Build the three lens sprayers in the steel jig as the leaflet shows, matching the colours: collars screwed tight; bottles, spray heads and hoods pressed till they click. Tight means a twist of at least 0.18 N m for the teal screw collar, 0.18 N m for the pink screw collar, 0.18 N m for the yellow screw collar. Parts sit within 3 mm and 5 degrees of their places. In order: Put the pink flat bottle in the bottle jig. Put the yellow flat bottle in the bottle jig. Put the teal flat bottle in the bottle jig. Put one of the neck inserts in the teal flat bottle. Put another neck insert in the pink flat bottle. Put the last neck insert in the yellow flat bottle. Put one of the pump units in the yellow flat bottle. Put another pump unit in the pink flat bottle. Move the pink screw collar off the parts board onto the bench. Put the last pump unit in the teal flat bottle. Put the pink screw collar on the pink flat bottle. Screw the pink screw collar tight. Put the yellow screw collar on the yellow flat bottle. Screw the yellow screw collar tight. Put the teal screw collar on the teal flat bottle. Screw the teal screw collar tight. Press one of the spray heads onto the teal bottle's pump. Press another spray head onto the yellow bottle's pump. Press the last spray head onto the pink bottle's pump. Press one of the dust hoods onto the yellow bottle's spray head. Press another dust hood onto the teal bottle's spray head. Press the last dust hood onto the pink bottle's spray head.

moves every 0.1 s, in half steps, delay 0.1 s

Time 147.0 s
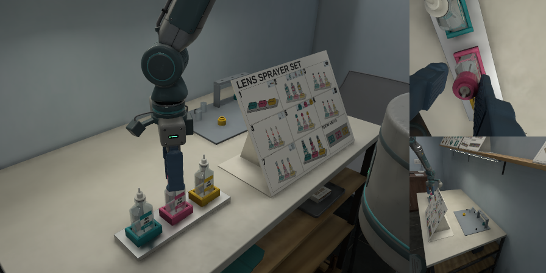C529 R483608398500600500480500598037e536465392

R500494502500478500500
R496494501500452500500
R492494498500420500500
R489496494500396500500
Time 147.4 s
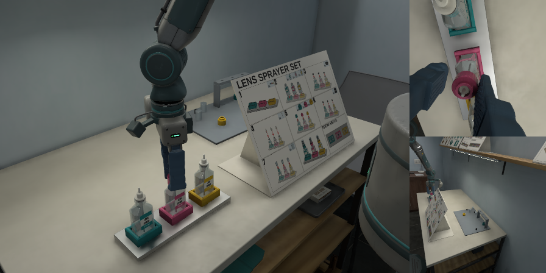C529 R482608399500600500465500594037e536465392

R490496490500384500500
R492498488500380500500
R496498485500380500500
R499498485500380500500
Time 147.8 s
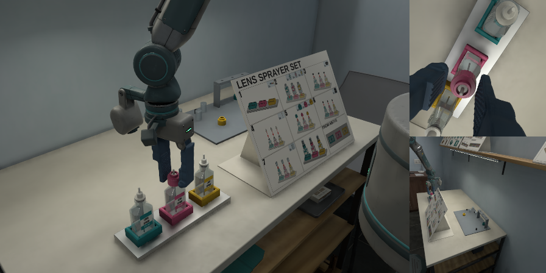C529 R480607397501600500409500543037e535466391

R504496483498380500500
R508496484498380500500
R509498485500382502500
R513498486500382500500
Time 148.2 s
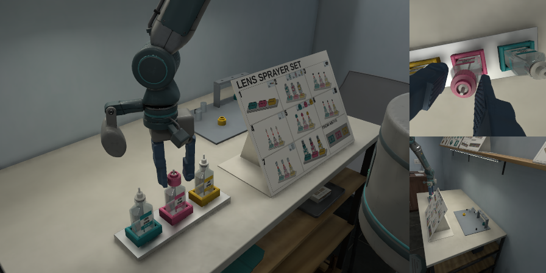C529 R480607393500600500408500461037e535466389

R515498489500380500500
R517496492499380499500
R519496496499380498500
R518496498500382500500
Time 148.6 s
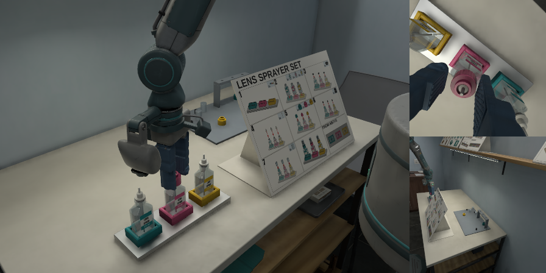C529 R482608391500600500468500405037e536464387

R518498502500382500500
R520498506500380500500
R518498510500380500500
R517496511500384500500
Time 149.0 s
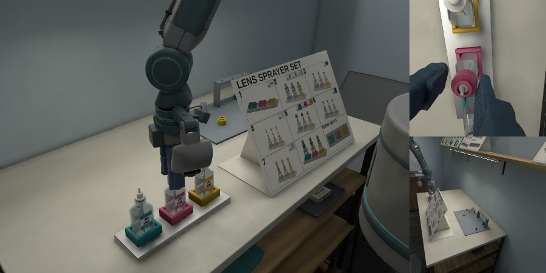C529 R485608391499600500549500413037e537463388

R509496511500404497500
R503496510499430498481
R501498506500462500500
hold
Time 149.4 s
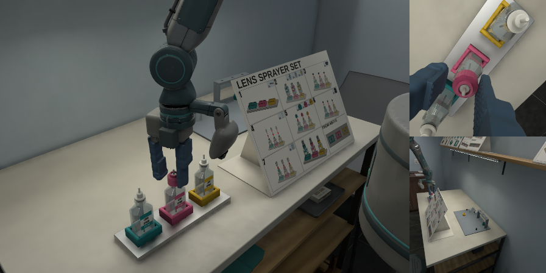C529 R487607393500600499593500463037e537462389

hold
hold
hold
R501498497501524502500
